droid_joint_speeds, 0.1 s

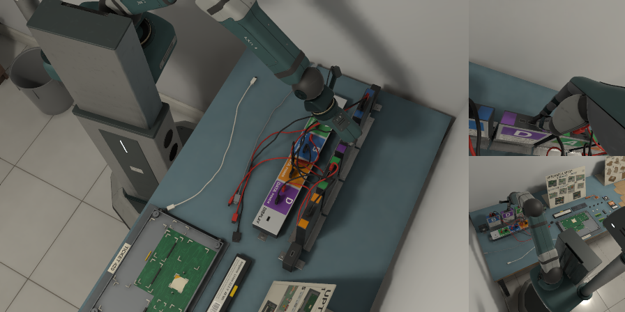R joints 100 42 89 14 23, -24 -652 181, 23 -4 -97, -46 -88 -8, 0, tips 13 38 125, 16 55 126, 7 45 63. Torso joints 686. Base. Camera -722 -698 1431, 39 22 -89, 35 -93 -7

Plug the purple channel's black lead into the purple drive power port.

[-0.02, 0.01, -0.02, 0.01, 0.02, 1.00, 0.000, 0.000, 0.000, 0.000, 0.000, 0.000, 0.000, 0.000, 0.000, -0.001, 0.000, 0.000, 0.00]
